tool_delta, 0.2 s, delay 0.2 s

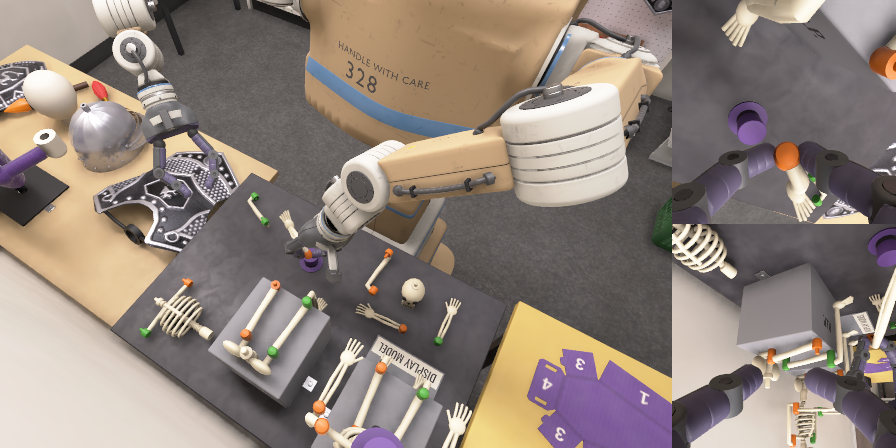R -253 581 425, 34 64 -69, 90 0 45, 26, tips 0 -22 146, 0 21 146. L -52 675 335, -32 94 13, -94 -29 -19, 10, tips 0 16 146, 0 -11 146. Base. Camera 832, 0 86 51, 100 0 0

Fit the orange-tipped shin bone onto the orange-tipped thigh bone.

R500500500t500499500i500500500 L516523494486520552490t500488495i500519491 B500500500
